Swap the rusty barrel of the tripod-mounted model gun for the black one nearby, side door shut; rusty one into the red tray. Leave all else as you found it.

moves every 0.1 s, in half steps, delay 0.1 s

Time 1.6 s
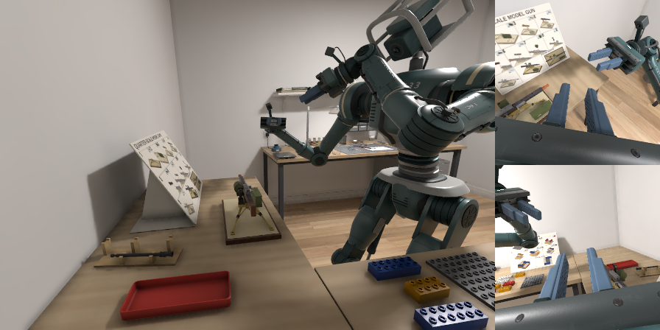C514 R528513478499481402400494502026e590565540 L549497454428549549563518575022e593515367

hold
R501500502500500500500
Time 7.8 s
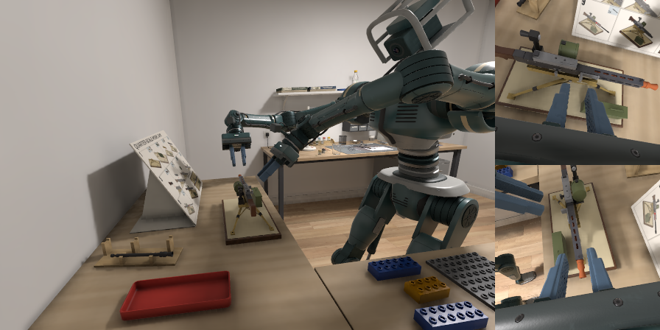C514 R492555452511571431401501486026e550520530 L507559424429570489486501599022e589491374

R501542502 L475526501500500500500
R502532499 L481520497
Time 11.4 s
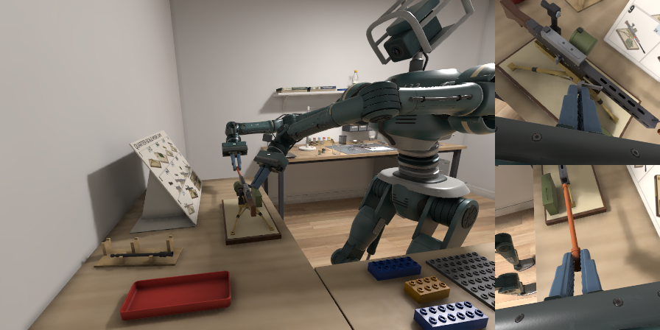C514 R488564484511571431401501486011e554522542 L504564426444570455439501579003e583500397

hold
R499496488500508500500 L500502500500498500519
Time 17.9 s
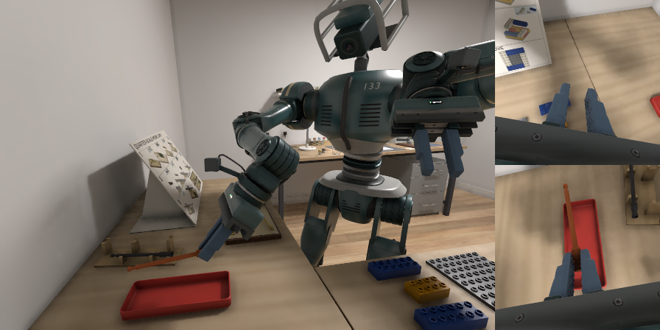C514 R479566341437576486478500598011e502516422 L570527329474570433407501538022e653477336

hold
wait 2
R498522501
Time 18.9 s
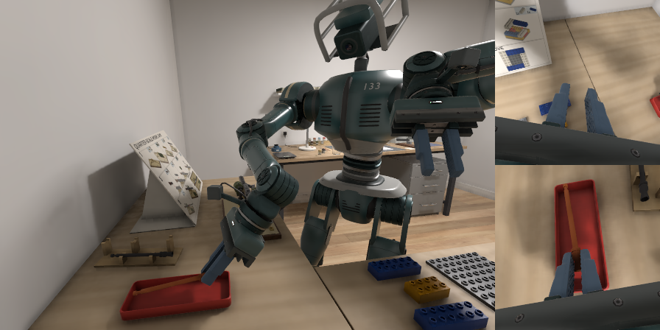C514 R478580341437576486478500598011e505523422 L570527329474570433407501538022e653477336

R502526499500500500511e508500498
R498516501e503494497
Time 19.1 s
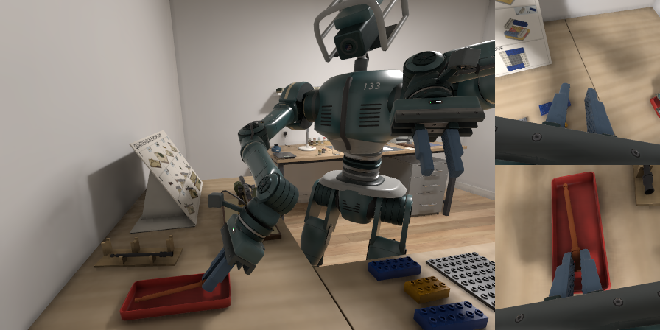C514 R479583341437576486478500598011e506524422 L570527329474570433407501538022e653477336

hold
hold
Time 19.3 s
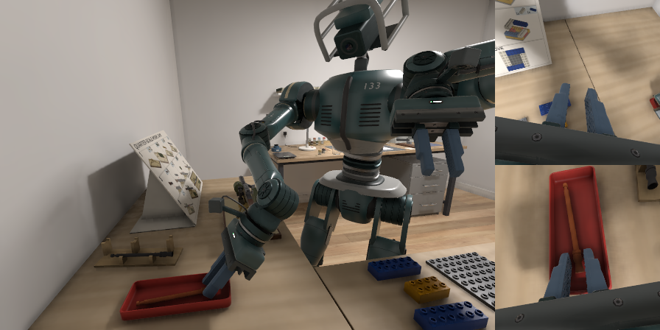C514 R479585341437576486478499598022e506524421 L570527329474570433407501538022e653477336

hold
hold
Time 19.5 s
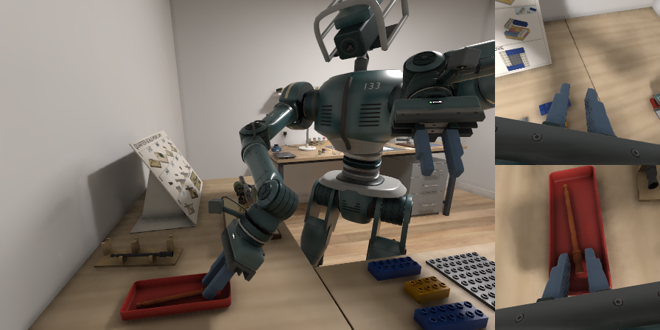C514 R479585341437576486478500598022e506523421 L570527329474570433407501538022e653477336

R500480500
R499460502
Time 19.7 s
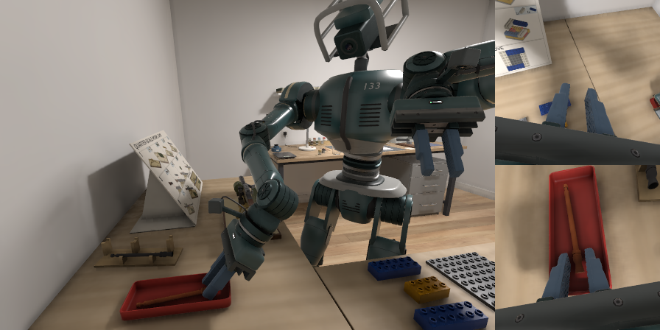C514 R479583341437576486478500598022e505523421 L570527329474570433407501538022e653477336

R490450509500502500500
R478452518500504500500
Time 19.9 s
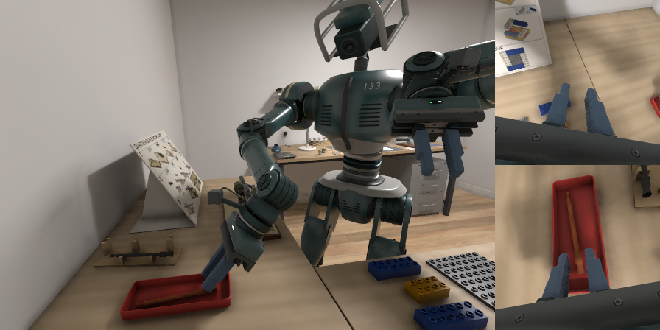C514 R478578342437576486478500598022e503520422 L570527329474570433407501538022e653477336

R458462534499510498500
R439474550501516496500
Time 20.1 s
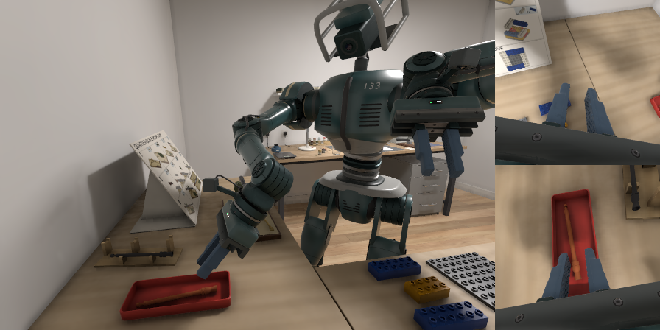C514 R474573346437576488481500598022e498518425 L570527329474570433407501538022e653477336

R429478559501518496500
R428478561499516498500
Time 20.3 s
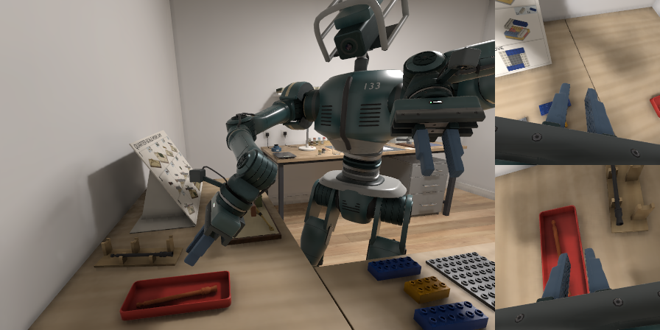C514 R466571352437577493488500599022e493517430 L570527329474570433407501538022e653477336

R431480558499516498500
R436482553501516496500
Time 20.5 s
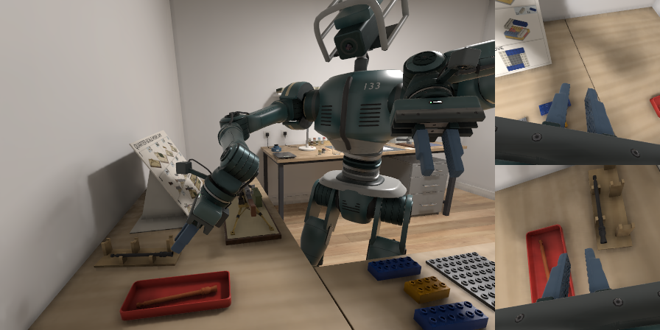C514 R458569359437578496494500600022e488515435 L570527329474570433407501538022e653477336

R450486543501512498500
R465490530499508498500
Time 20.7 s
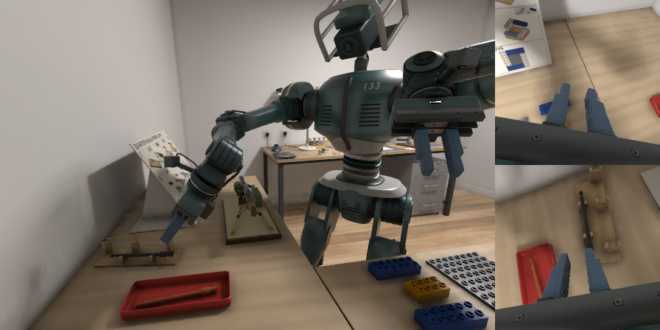C514 R452567363438579499499500600022e485514438 L570527329474570433407501538022e653477336

R483494515500504500500
hold
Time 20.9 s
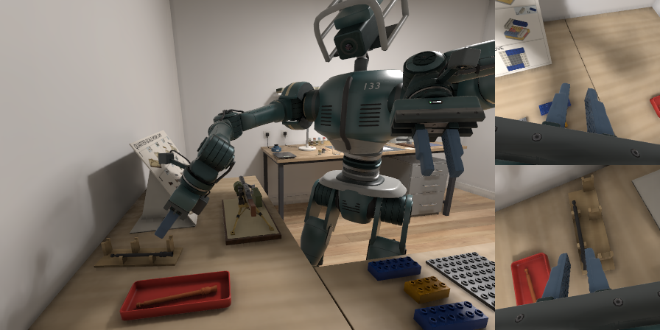C514 R450566365439579500501500600022e484514440 L570527329474570433407501538022e653477336

hold
hold
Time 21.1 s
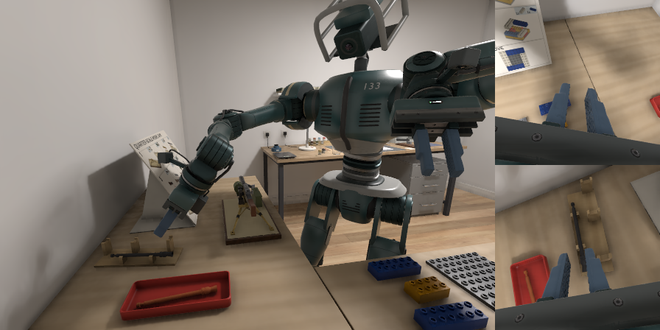C514 R450566365438579500501500600022e484514439 L570527329474570433407501538022e653477336

R498520501
R499542502
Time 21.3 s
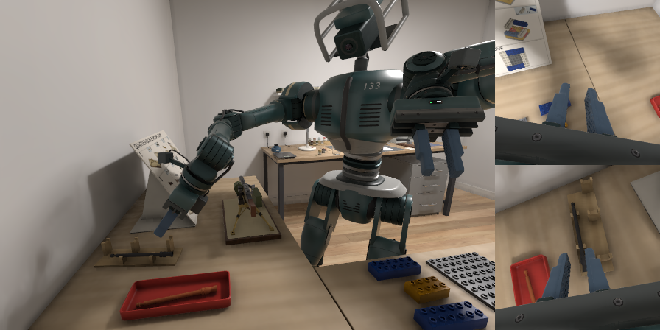C514 R450567365438579500501500600022e485515439 L570527329474570433407501538022e653477336

R501552502
R501548502500502500500
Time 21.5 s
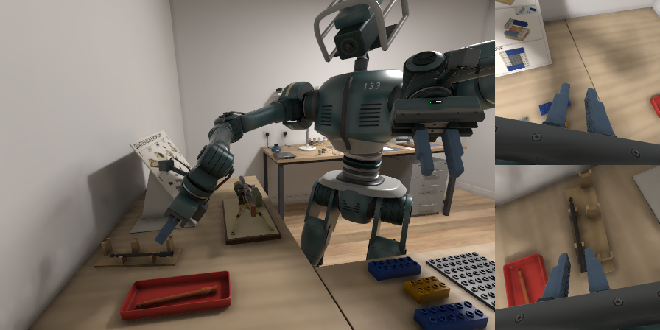C514 R450573366438579501501500600022e485517439 L570527329474570433407501538022e653477336

R501542502
R500534500
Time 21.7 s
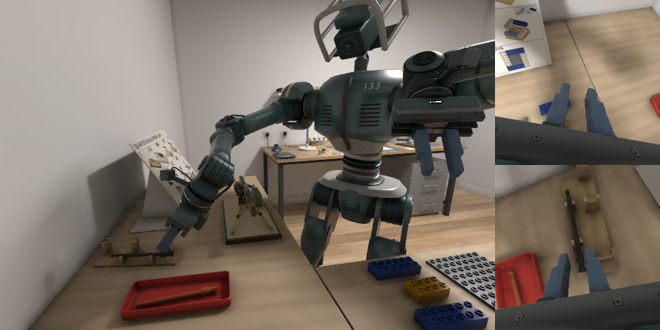C514 R450578366438579501502500600022e486520439 L570527329474570433407501538022e653477336

R500530500
R502526499
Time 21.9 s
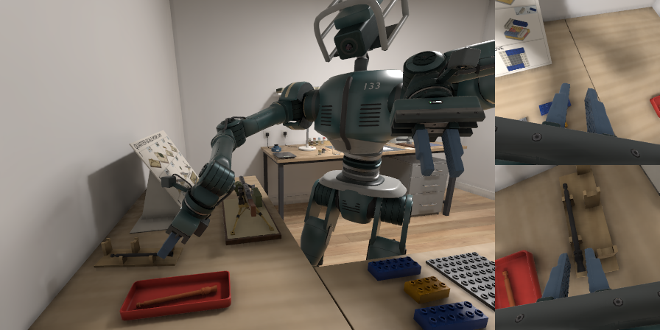C514 R450581366438579501502500600022e487521438 L570527329474570433407501538022e653477336

R500516500
hold
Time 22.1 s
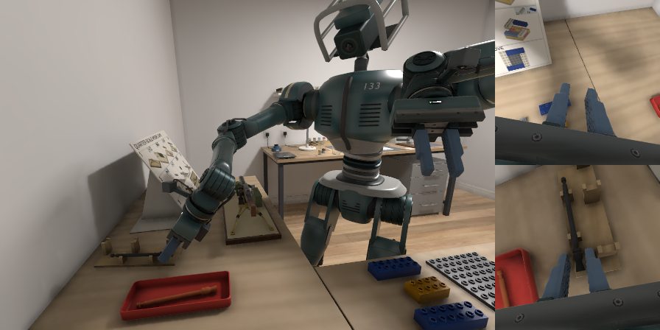C514 R450583366438579501502500600022e488522438 L570527329474570433407501538022e653477336

R500500500
R500500500500500500478
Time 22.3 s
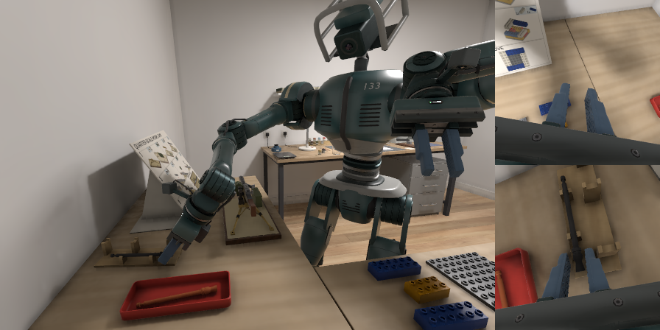C514 R450583366438579501502500600022e488522438 L570527329474570433407501538022e653477336

hold
hold
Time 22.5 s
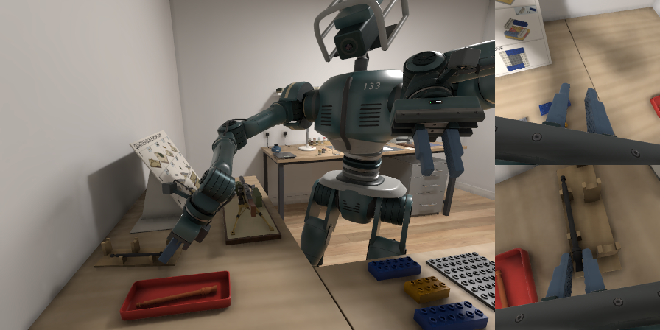C514 R450583366438579501502500600011e488522438 L570527329474570433407501538022e653477336

hold
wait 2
R500480500
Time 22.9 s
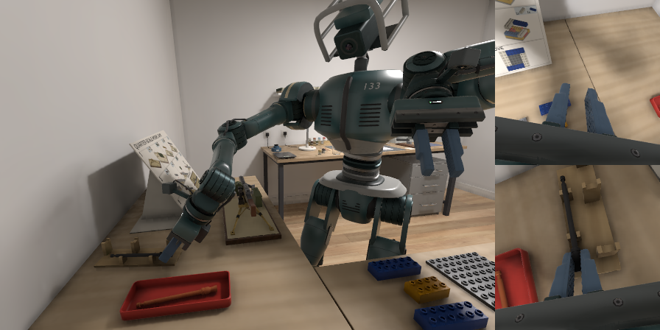C514 R450583366438579501502500600011e488522438 L570527329474570433407501538022e653477336

R502458501500498500500
R506448509500494500500
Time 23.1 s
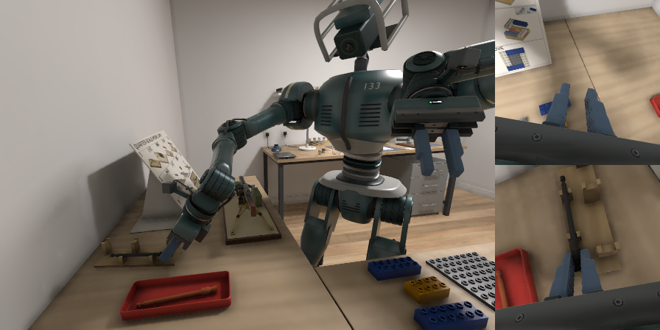C514 R450580366438579501501500600011e486520439 L570527329474570433407501538022e653477336

R515452517500488500500
R525456532500478500500
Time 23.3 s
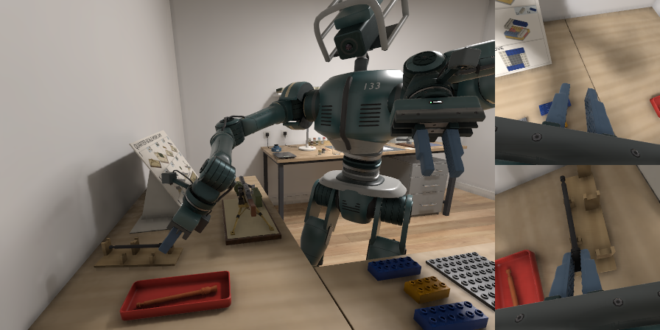C514 R451575367438579499498500600011e483518443 L570527329474570433407501538022e653477336

R535458544500468500500
R541460551500464500500
